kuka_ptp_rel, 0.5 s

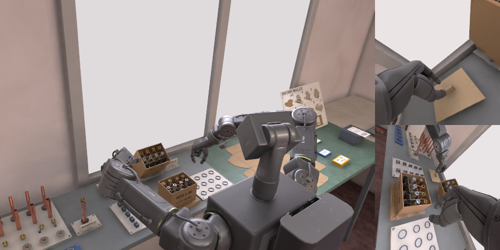R joints 124 56 -125 114 99 -40 9, 505 -166 176, 1 1 -100, 70 71 1, 9, tips 13 24 105, 13 55 105, 5 37 62, -8 33 55, -18 32 50. L joints 97 16 -123 59 70 -41 70, 724 125 64, 10 0 -100, -99 -10 -10, 9, tips 13 -24 105, 13 -54 106, 6 -36 63, -8 -34 56, -18 -33 50. Torso joints 655. Base. Camera -349 621 952, 68 -57 -46, -61 -79 8

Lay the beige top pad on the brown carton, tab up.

R: PTP_REL {A1 -0.06, A2 9.06, A3 1.63, A4 -3.46, A5 5.76, A6 -5.91, A7 -13.95}
R: GRIP(8.4)
L: PTP_REL {A1 -0.06, A2 -0.03, A3 0.02, A4 -0.12, A5 0.07, A6 0.04, A7 -0.10}
